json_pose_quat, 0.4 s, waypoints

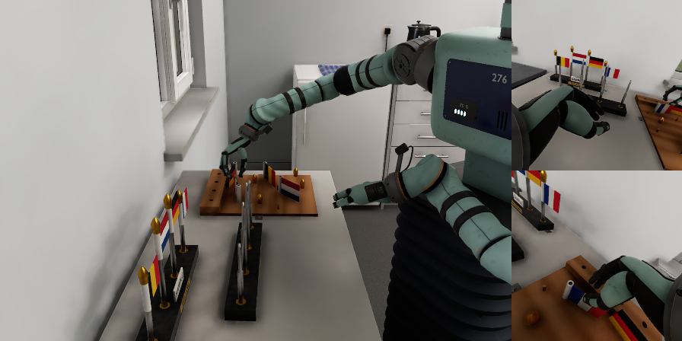R 416 -532 75, 7 34 -94, 98 -19 0, 19, tips 13 24 105, 20 55 106, 5 55 105. L 306 -140 145, 6 -82 -57, -100 -8 0, 13, tips 13 -26 105, 18 -52 105, 4 -52 105. Base. Camera 841 601 589, -37 -85 -38, -92 40 -1
{"right": {"position": [0.416, -0.532, 0.075], "rotation": [0.111, -0.759, -0.626, -0.136], "gripper": 0.019, "thumb": [0.013, 0.024, 0.105], "index": [0.020, 0.055, 0.106], "middle": [0.005, 0.055, 0.105]}, "left": {"position": [0.306, -0.140, 0.145], "rotation": [0.315, 0.650, -0.602, 0.339], "gripper": 0.013, "thumb": [0.013, -0.026, 0.105], "index": [0.018, -0.052, 0.105], "middle": [0.004, -0.052, 0.105]}, "base": [0.000, 0.000, 0.000]}

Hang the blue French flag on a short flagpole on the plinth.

{"right": {"position": [0.417, -0.520, 0.052], "gripper": 0.016, "thumb": [0.013, 0.027, 0.105], "index": [0.020, 0.051, 0.106], "middle": [0.005, 0.052, 0.105]}, "left": {"rotation": [0.316, 0.652, -0.599, 0.340], "gripper": 0.012, "thumb": [0.013, -0.027, 0.105]}, "base": [0.000, 0.000, 0.001]}
